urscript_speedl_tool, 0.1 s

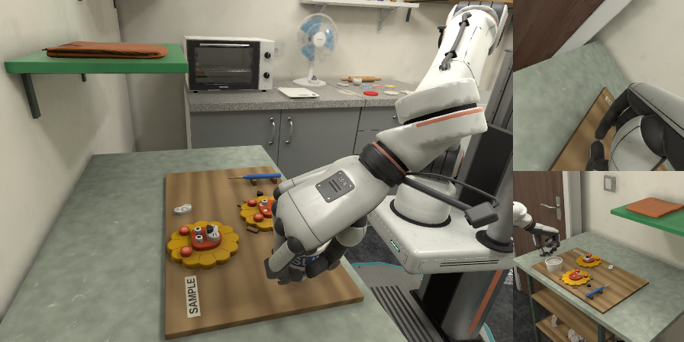R 79 345 364, -11 97 23, -93 -2 -37, 0, tips 24 51 155, 26 79 157, 9 63 89, -14 60 80, -31 59 72. Base. Camera 391, 2 43 90, 100 -4 0

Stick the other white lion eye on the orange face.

speedl(in_tool([-0.202, -0.029, -0.051, -0.06, 0.00, -0.19]), a=5)
rq_move(255)
set_thumb([0.000, 0.000, 0.000])
set_index([0.000, 0.000, 0.000])
set_middle([0.000, 0.000, 0.000])
set_ring([0.000, 0.000, 0.000])
set_little([0.000, 0.000, 0.000])
set_base([0.000, 0.000, 0.00])
